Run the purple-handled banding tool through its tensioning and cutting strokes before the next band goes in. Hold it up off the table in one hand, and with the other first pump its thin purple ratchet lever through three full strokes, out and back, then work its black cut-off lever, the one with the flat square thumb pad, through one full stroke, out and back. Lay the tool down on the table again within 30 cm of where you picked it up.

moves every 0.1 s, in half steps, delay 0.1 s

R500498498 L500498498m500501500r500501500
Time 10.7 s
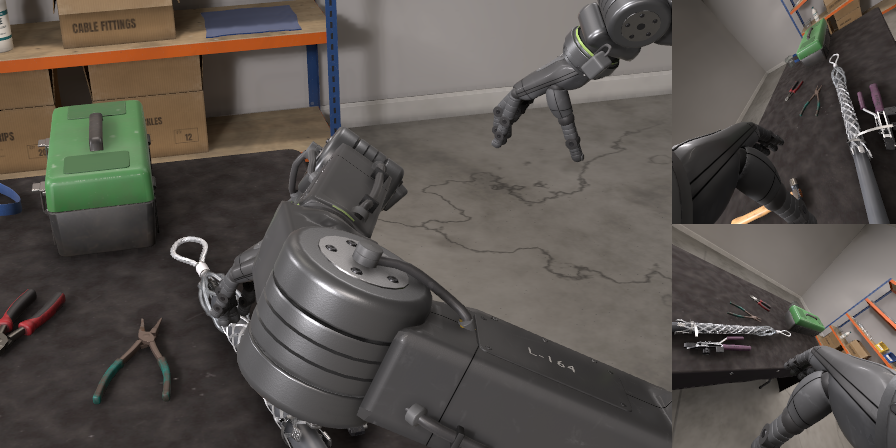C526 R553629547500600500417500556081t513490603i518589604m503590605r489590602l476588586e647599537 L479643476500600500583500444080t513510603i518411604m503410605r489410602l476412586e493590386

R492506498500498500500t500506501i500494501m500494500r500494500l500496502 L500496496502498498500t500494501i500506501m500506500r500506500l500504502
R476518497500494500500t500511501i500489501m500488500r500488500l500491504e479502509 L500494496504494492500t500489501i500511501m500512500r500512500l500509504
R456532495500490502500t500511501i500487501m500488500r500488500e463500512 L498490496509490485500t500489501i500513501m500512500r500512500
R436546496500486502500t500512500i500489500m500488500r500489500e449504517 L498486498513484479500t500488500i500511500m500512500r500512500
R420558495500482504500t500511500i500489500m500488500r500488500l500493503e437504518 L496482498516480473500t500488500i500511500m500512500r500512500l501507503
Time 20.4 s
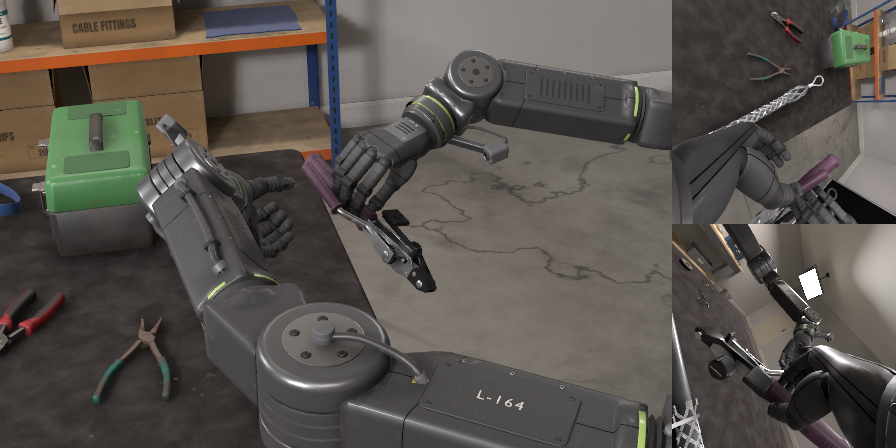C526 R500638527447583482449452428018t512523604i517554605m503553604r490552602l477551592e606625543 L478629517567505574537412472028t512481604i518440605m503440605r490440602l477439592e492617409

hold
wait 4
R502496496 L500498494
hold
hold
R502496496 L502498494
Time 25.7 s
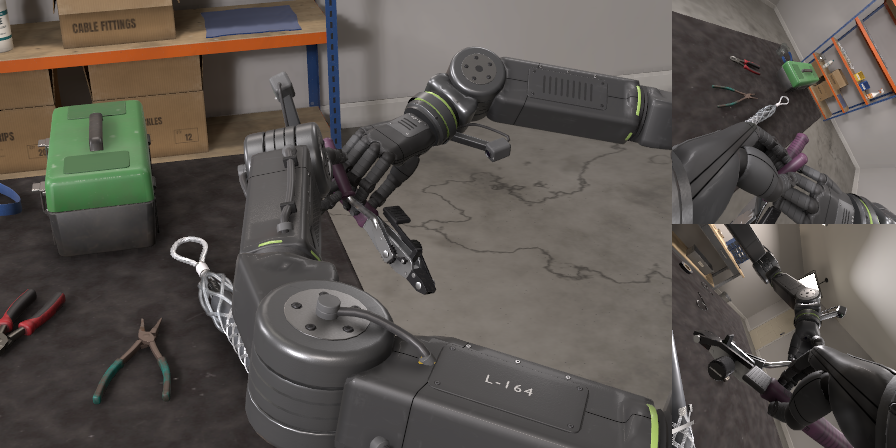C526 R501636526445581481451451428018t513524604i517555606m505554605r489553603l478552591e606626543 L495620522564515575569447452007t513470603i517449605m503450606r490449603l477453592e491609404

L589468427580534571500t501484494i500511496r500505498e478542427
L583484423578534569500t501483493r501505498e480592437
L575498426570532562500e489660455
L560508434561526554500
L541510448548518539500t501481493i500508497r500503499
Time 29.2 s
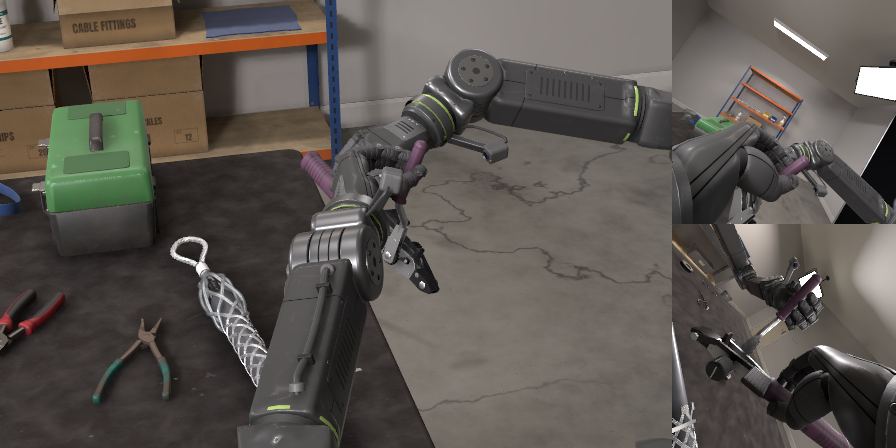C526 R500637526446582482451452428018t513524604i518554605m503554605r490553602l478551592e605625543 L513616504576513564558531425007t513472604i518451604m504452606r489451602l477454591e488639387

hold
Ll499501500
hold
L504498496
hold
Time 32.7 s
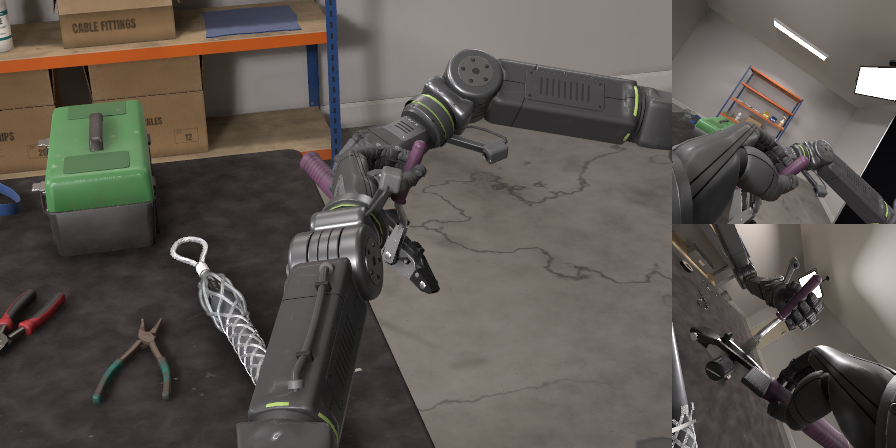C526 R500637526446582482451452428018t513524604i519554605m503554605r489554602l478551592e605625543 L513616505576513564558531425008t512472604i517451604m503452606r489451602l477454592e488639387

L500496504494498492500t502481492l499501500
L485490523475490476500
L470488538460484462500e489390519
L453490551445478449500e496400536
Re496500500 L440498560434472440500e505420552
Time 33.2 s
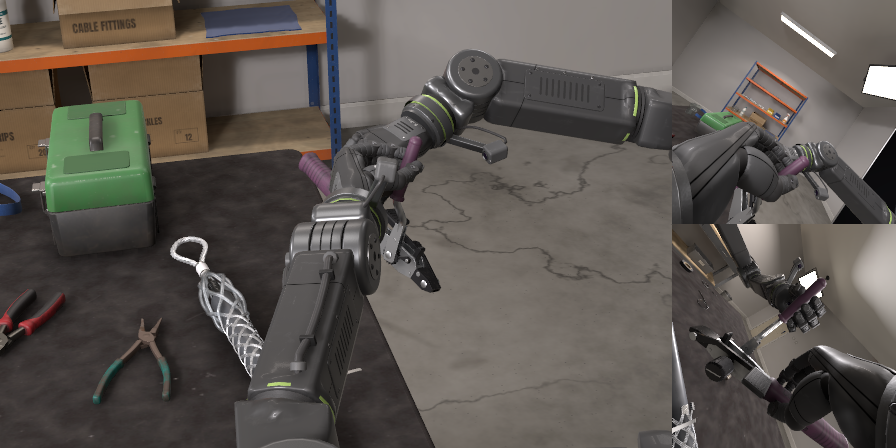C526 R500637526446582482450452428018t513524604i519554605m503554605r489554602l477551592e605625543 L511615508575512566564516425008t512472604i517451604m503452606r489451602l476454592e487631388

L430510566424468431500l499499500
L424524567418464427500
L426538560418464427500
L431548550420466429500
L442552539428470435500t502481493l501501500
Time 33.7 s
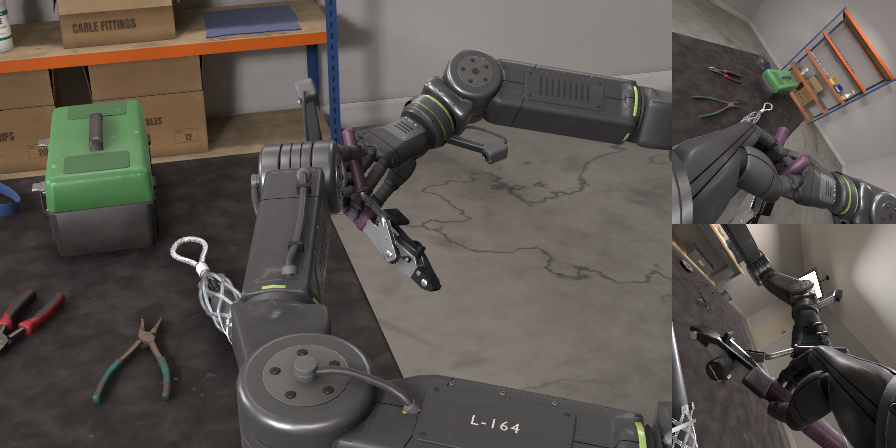C526 R500638527446582482450452428018t513524604i519554605m503553605r489554602l477551592e605625543 L495620522565515575568444452008t512473604i517452604m503453605r490453601l476453592e490616404

L454554527437474444500
Rt501529488r501495498l501498500 L471544518453480457500t502478492i500505498m501505497r500500501
Ri498483493m501493496l500499500 L481532509468486472500
L492516502483492483500t502480492m501506497r500502499
L496506498i500507497r501504498
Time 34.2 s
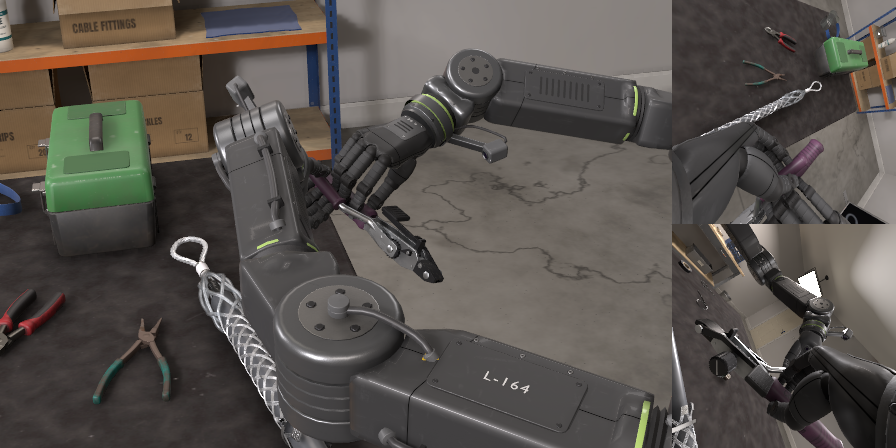C526 R500637526446582482450451428018t513524604i518554605m503554605r489553602l478550592e605625543 L488628526561520577552416481007t513472604i518451604m503452605r489452602l477454592e494615415

Ri500484494r500497499l499501500 L500502496496498498500
L500498496498498500500
hold
hold
Lt501486495i500505498m500505498r500502499
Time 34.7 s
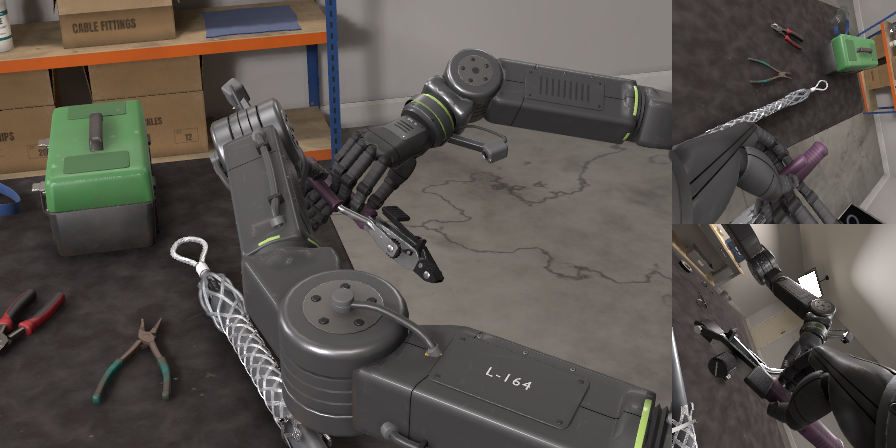C526 R500637526446582482450451428018t513523604i518554605m504553605r489553602l477550592e605625543 L488629527560521577550415484007t513472604i518451604m503452605r490452602l477454592e495614417

Lt500495499i500502500m500502500r500501500
Lt500501500i500499500m500499500r500499500l500499500
Lt500501500m500499500r500499500l500498500
Lt501501500i500498500m500498500r500498500l500498500
Lt501501500i500497500m500497500r500497500l500497500
Lt501505500i500493501m500493500r500493500l500494500
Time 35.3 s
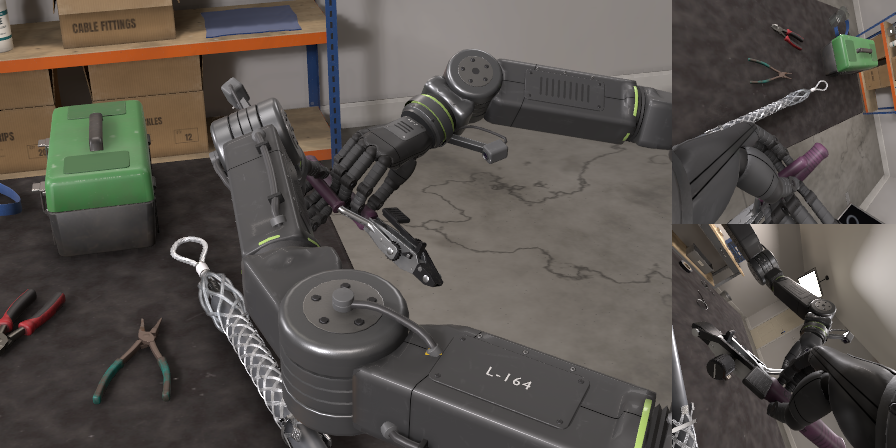C526 R500637526446582482450451428018t513523604i518554605m504553605r489553602l477551592e605625543 L487629527560521578550415484011t512474604i518450604m503451605r490450602l477452592e495614417

Lt500507500i500493501m500492500r500492500l500491500
Lt500505500m500493500l501492500
Lt500502500l500493500
Lr500498500l500495500
hold
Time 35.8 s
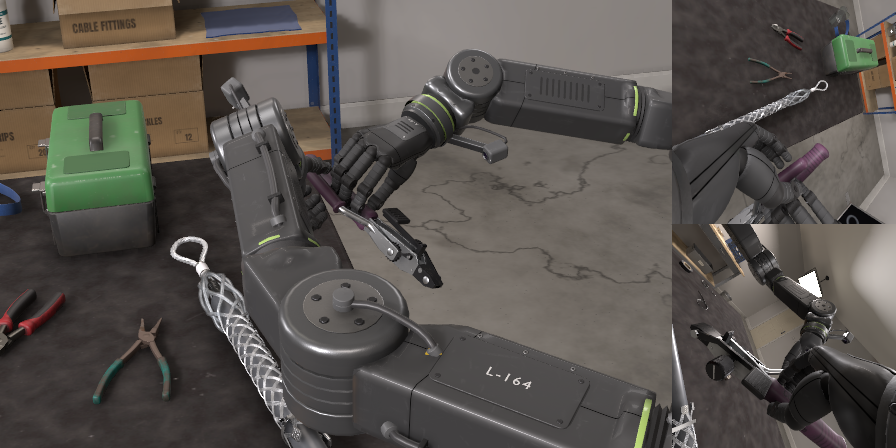C526 R500637526446582482450451428018t513523604i519554605m504553605r489553602l477551592e605625543 L487629527560521578550415484026t513480604i518442605m503442605r490442602l478442592e495614417

L500498494
L497494488504500502500
L491490479504502504500
L484488471506502504500e490496473
L480484465t500498500i500501500m500502500r500502500l500502500
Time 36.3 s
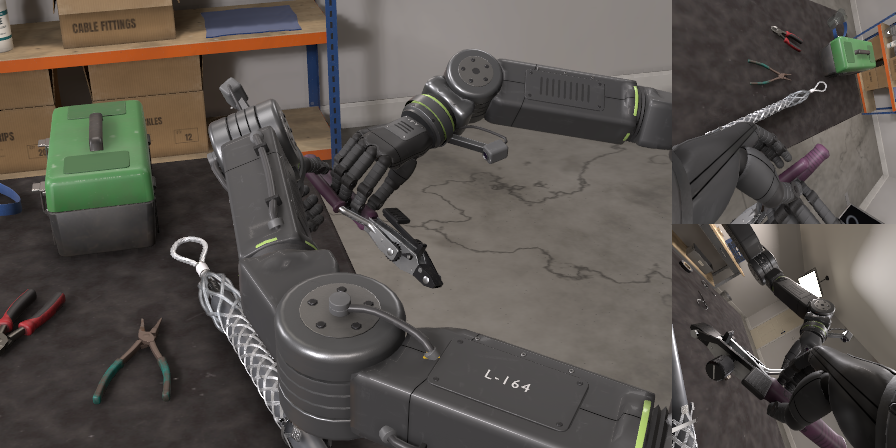C526 R500637526446582482450451428018t513523604i519554605m504553605r489553602l477551592e605625543 L487628525560521578551416483026t513480604i518442605m503441605r490441602l477439592e494614415

R502494504498508502500 L488472469508498500500t500495499
R501494514496518504500r501498500l501499500 L499458478510494499500t500498500
R500494526494530506500 L517448489514490497500t500496499
R500494536492538507500 L528444494518488495500t500501501
R499494542492544507500 L540450496522486493500
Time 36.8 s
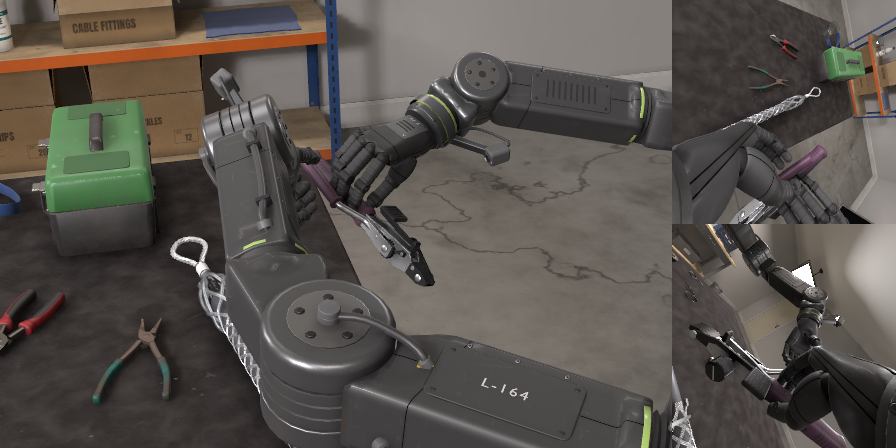C526 R499637529443581486444449434018t513523604i519554605m504553605r490554602l477551592e607626544 L485622521557516581552417479021t513476604i518443605m503443605r490443602l477441592e492612409

R499494546489548509500 L550460497525484491500
R499494546489550509500e536480506 L556478497525482489500
R499492546489552509500 L560494496525482487500
R499494546489552509500 L560512496523484485500
R499494546489552509500 L557526493523486485500
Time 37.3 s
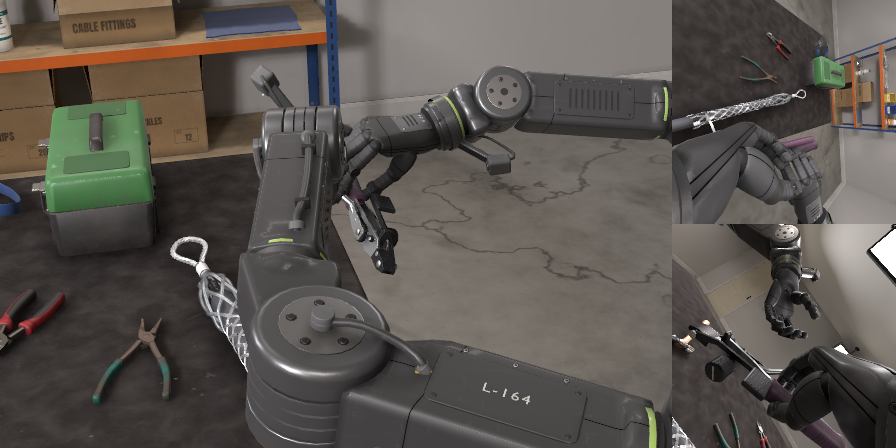C526 R498637539436577500429442459018t513523604i519553605m504553605r490554602l477551592e615624545 L495616522547499588550418472022t513478605i518443605m503443605r490443602l477441592e490610403

R500492538491546509500 L547534493519488485500
R500492526494534508500e504444494 L537536492515490487500e493528492
R501492518494528508500e502498500 L532536494513492489500e492568502
R501494520494528506500e500552506 L524534495513492489500e492612507
R498494530492536507500t503530487m500494498r500496499l499499500 L518544501513490487500e505662516
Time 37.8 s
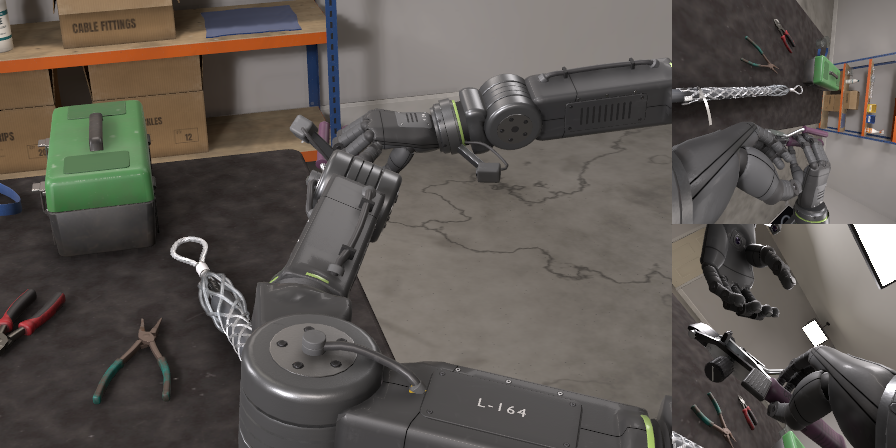C526 R497636547435574513425437483018t513523604i519553605m504553604r490554602l477551592e618613544 L503622522540485591545417466022t513478605i518443605m503443605r490443602l477441592e489613400

R498492540491546509500 L506554504515486483500e521684519
R497490544491552511500 L493564514517482479500e538680528
R497490546491554511500 L482566525517480477500e552658535
R497490544489554511500 L473564544515480477500e563630550
R497490544489554511500 L468558562513480477500e572606567
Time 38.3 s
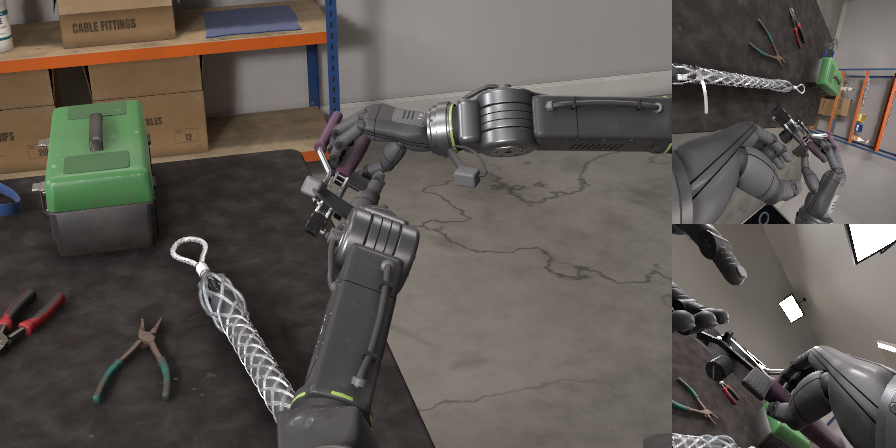C526 R496636555437572528427433510018t513523604i519553605m503553605r490553602l477550592e617627545 L502632525528472592539416462022t513478605i518443605m503443605r490443602l477441592e492644404

R496492538491548511500 L465546576511482479500e577578581
R496492532493542510500 L467534582509484481500e571544584
R497494524494534506500 L473522575507488484500
R497494516496526504500 L482512561505490488500
L492506538
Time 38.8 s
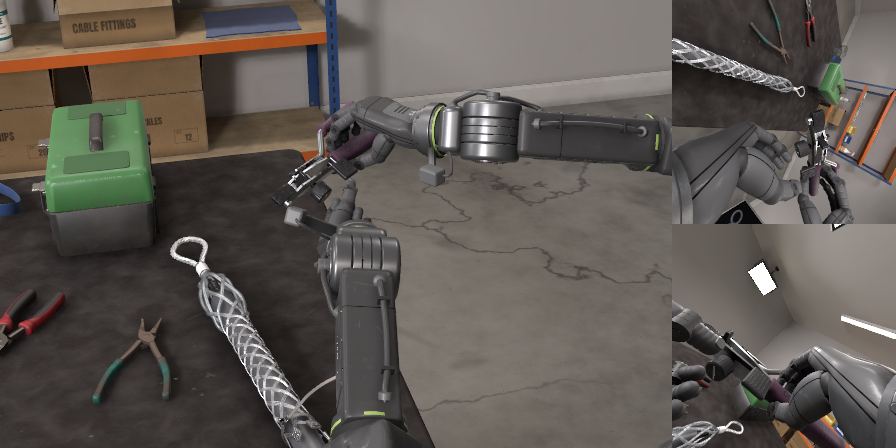C526 R496635564444571542438430536018t513523604i519553605m503553605r490553602l476550592e610633544 L495640541514462591531414459022t513478605i518443605m503443605r490443602l477441592e506658420

hold
L500498506500498498500
hold
hold
hold
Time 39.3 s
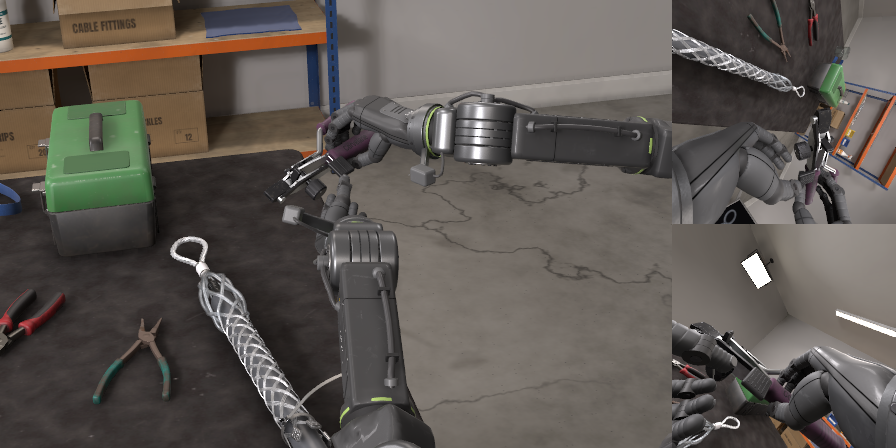C526 R495635564445571544440430538018t513523604i519553605m503553605r490553602l476550592e609633543 L494640544512461592530414460022t513478605i518443605m503443605r490443602l477441592e508658423

hold
Ri498485495l501500500 L502496498500498500500
L508492506502492504500
L513490517504486508500
L514486529504488508500e524490534
L512484533t500498500i500502501m500502500r500502500l500502500e518476537
Rl500499499 L508482531t500495499i499500500m500501500e508466533
